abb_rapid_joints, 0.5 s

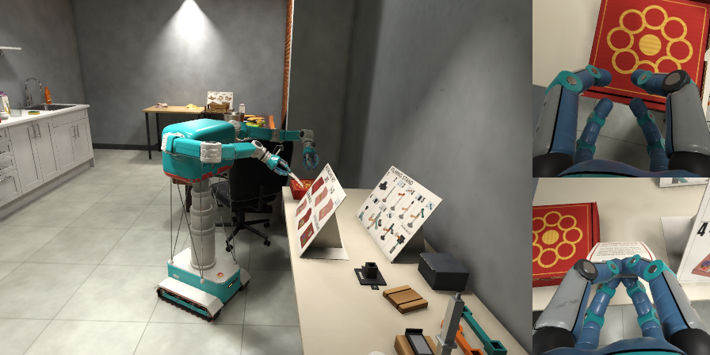R joints 91 37 -79 102 -144 60 32, 583 6 172, 76 35 -54, -4 -81 -59, 0, tips 0 -5 122, 6 0 122, 0 6 123, -6 0 122. L joints 58 61 -39 84 -89 65 -66, 610 287 133, 42 -48 -77, -18 -87 45, 30, tips 0 22 123, 22 0 123, 0 -22 123, -21 0 123. Torso joints 387. Base. Camera 1246 -1497 700, -44 84 -32, 88 48 3
T_ROB_R: MoveAbsJ [90.6,37.1,-79.2,102.2,-143.5,59.7,32.1], vmax, fine, tool0;
T_ROB_R: g_MoveTo 0.0;
T_ROB_R: Set_thumb [0.0,-5.3,122.1];
T_ROB_R: Set_index [5.9,0.0,122.4];
T_ROB_R: Set_middle [0.0,6.0,122.8];
T_ROB_R: Set_ring [-6.4,0.0,122.3];
T_ROB_L: MoveAbsJ [58.2,61.0,-39.3,84.2,-88.8,64.9,-66.2], vmax, fine, tool0;
T_ROB_L: g_MoveTo 30.2;
T_ROB_L: Set_thumb [0.0,21.8,123.3];
T_ROB_L: Set_index [21.7,0.0,123.1];
T_ROB_L: Set_middle [0.0,-21.8,123.2];
T_ROB_L: Set_ring [-21.3,0.0,123.0];
Set_torso [387.5];
Set_base [0.0,0.0,0.0];

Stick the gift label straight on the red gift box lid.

T_ROB_R: MoveAbsJ [93.5,16.7,-79.8,78.8,-140.4,53.9,26.4], vmax, fine, tool0;
T_ROB_R: Set_thumb [0.0,18.7,102.1];
T_ROB_R: Set_index [-26.1,0.0,93.4];
T_ROB_R: Set_middle [3.0,-25.0,96.7];
T_ROB_R: Set_ring [22.6,-3.0,98.3];
T_ROB_L: MoveAbsJ [58.0,60.9,-39.4,84.1,-88.8,64.7,-66.3], vmax, fine, tool0;
T_ROB_L: Set_thumb [0.0,22.0,123.4];
T_ROB_L: Set_index [22.0,0.0,123.2];
T_ROB_L: Set_middle [0.0,-21.7,123.2];
Set_torso [389.4];
